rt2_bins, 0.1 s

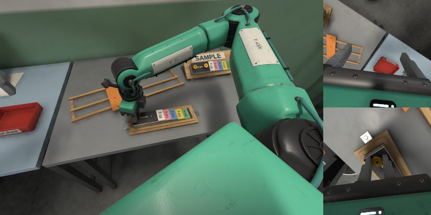R 450 -144 54, -1 0 -100, 71 -71 -1, 24. L 462 152 319, 0 0 -100, 0 100 0, 110. Base. Camera 119 -43 513, 53 -36 -77, -56 -83 0

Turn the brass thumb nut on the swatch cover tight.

0 128 128 128 128 128 86 255 128 128 128 128 128 128 0 128 128 128
